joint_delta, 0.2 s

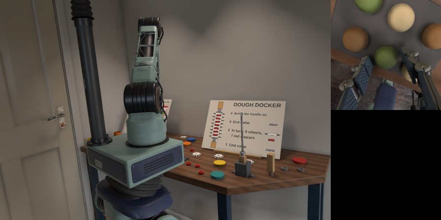R joints -40 38 6 126 -13 17 10, 295 273 46, 0 0 -100, 74 -67 0, 56. Torso joints 391. Base. Camera -416 -619 472, 65 74 -17, 74 -67 -8

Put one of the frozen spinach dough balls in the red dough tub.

R495517494497497485503484 B500500500
